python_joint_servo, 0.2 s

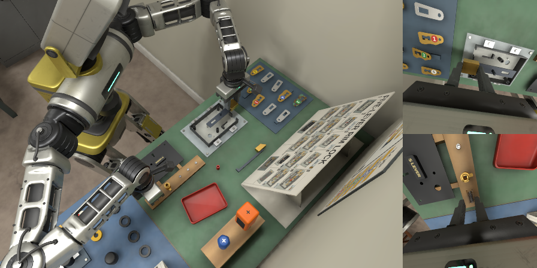R joints 96 70 -103 142 -95 84 -168, 279 -229 47, 1 0 -100, 87 -50 0, 22. L joints 89 41 -88 105 90 -92 34, 433 155 82, 0 -1 -100, -49 -87 0, 35. Torso joints 382. Base. Camera 551 -396 896, -20 43 -88, 95 31 -6
right.servo_j([1.672, 1.220, -1.800, 2.475, -1.660, 1.458, -2.937])
right.gripper.move(0.022)
left.servo_j([1.561, 0.723, -1.527, 1.830, 1.572, -1.602, 0.591])
left.gripper.move(0.035)
torso.move(0.382)
base.move(0.000, 0.000, 0.000)

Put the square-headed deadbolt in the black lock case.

right.servo_j([1.670, 1.220, -1.802, 2.475, -1.664, 1.456, -2.937])
left.servo_j([1.529, 0.773, -1.537, 1.916, 1.552, -1.582, 0.626])
left.gripper.move(0.026)
